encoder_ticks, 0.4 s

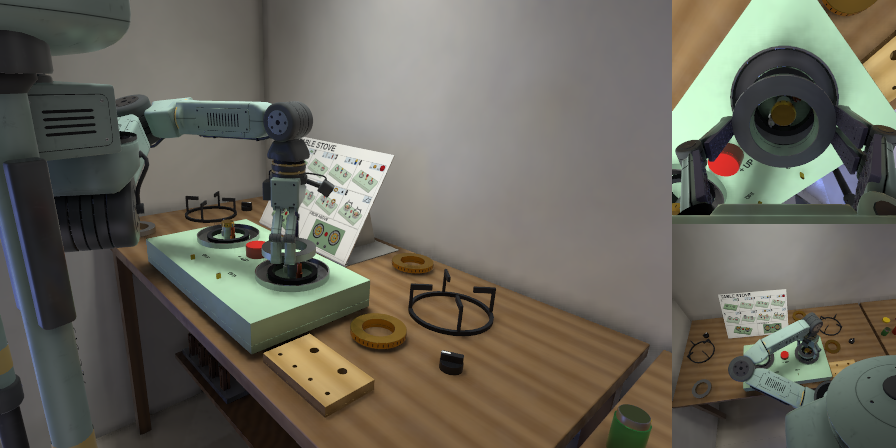R joints -57 103 75 133 70 92 -22, 548 -72 123, 0 0 -100, -84 -54 0, 105. Torso joints 617. Base. Camera -51 -640 445, 76 57 -31, 61 -79 3
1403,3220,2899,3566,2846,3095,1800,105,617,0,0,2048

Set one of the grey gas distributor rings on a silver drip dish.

1416,3205,2945,3572,2889,3070,1791,95,617,0,0,2048
